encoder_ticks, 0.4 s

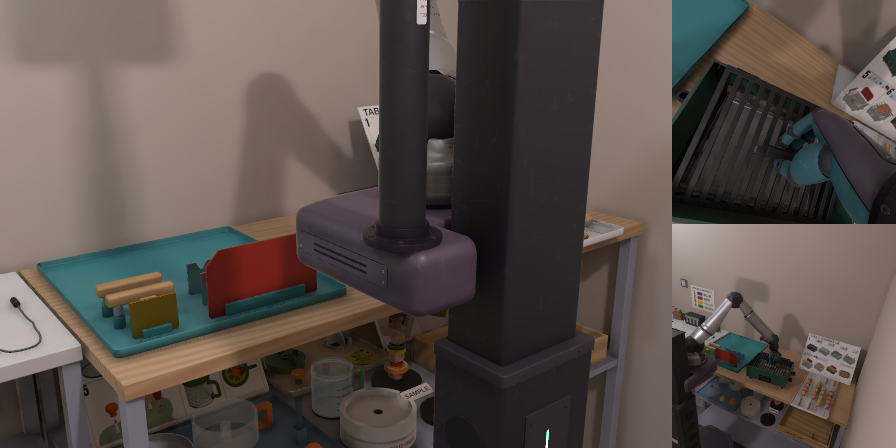R joints 28 47 -26 94 57 42 -79, 451 -317 136, -26 13 -96, 95 -10 -28, 0, tips 14 39 124, 23 54 125, 5 50 124, -10 43 56, -22 42 51. Torso joints 757. Base. Camera -650 665 520, 78 -56 -29, -59 -81 -1
2363,2584,1758,3113,2699,2529,1153,0,14,39,124,23,54,125,5,50,124,-10,43,56,-22,42,51,757,0,0,2048

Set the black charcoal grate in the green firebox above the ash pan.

2382,2588,1777,3127,2726,2508,1118,0,16,51,119,22,45,121,5,43,119,-10,43,56,-22,42,51,758,0,0,2048
